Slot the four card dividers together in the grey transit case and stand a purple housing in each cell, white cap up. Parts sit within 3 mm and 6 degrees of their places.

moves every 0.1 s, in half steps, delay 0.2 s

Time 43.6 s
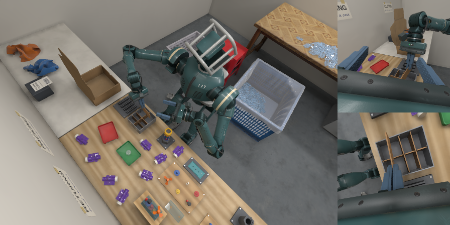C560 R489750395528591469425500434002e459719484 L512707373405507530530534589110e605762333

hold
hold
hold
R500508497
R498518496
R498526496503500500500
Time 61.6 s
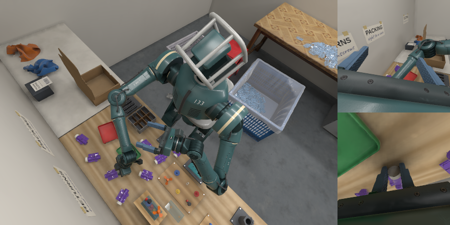C560 R460776301467594486541500409027e457695376 L493668318405507530530534589110e585723279

hold
R503478500501498496500
R506454505505496489500
R514434524509494481500
R524432544513492474500
R533438567515490470500
R541446585517488467500
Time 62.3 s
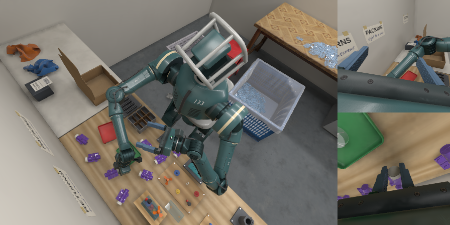C560 R462766304477597489544501410027e452689380 L493668318405507530530534589110e585723279

R546456598519488468500
R549460600519490468500
R547466602519490468500
R547466605520488470500
R547468605522488471500
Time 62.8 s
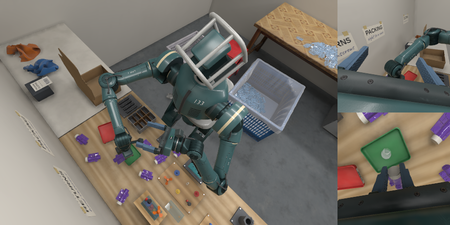C560 R471754325502600502551500414027e445685394 L493668318405507530530534589110e585723279

R549466606522490471500
R546468606522490471500e488494560
R546468606522490471500e491494560
R546468606523488470500e495500555
R546468606524488471500e498504552
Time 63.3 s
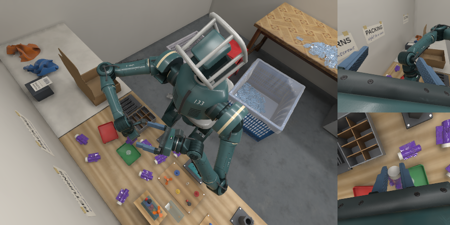C560 R484745355528593522560501420027e440683413 L493668318405507530530534589110e585723279

R545474605524488471500e500508550
R540482592525490474500e500508544
R529498568520492478500
R518512542515494484500
R508512518510496490500
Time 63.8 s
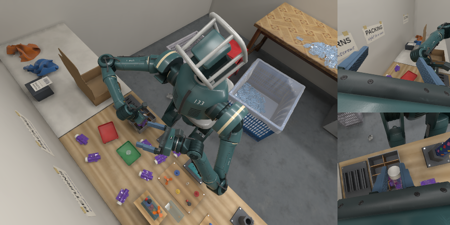C560 R494738378545579542567501426027e439684424 L493668318405507530530534589110e585723279

R503506506
hold
R500500500
R500500500
R504502507507500493500
